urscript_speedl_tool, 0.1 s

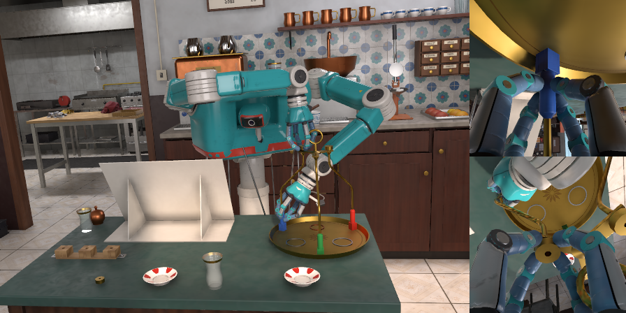R 193 280 1345, 9 99 -7, 26 -9 -96, 20, tips 0 -17 122, 16 0 122, 0 16 122, -17 0 122. L 125 523 1395, -61 79 -8, 65 43 -62, 12, tips 0 13 122, 15 0 122, 0 -12 123, -12 0 123. Base. Camera 575, -1 22 98, 100 7 0

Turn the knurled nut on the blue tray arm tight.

speedl(in_tool([-0.002, -0.006, 0.000, 0.00, -0.03, 1.91]), a=5) # right
rq_move(238) # right
set_thumb([0.000, 0.023, -0.011]) # right
set_index([-0.037, 0.000, -0.016]) # right
set_middle([0.000, -0.016, -0.011]) # right
set_ring([0.010, 0.000, -0.013]) # right
speedl(in_tool([0.000, 0.000, 0.000, 0.00, 0.00, 0.00]), a=5) # left
rq_move(254) # left
set_thumb([0.000, 0.000, 0.000]) # left
set_index([0.000, 0.000, 0.000]) # left
set_middle([0.000, 0.000, 0.000]) # left
set_ring([0.000, 0.000, 0.000]) # left
set_base([0.000, 0.000, 0.00])
